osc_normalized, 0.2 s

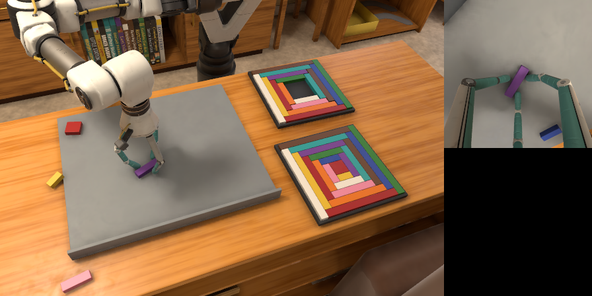R 562 -384 22, 0 0 -100, -92 -39 0, 40, tips 0 -27 199, 23 13 199, -23 13 199. Base. Camera 1135 -414 776, -58 24 -78, 33 94 4

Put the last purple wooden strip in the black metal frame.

[0.000, 0.000, 0.000, 0.000, 0.000, 0.000, 0.62, 0.000, 0.019, 0.006, -0.024, -0.016, 0.000, 0.018, -0.012, 0.000, 0.000, 0.000, 0.000]
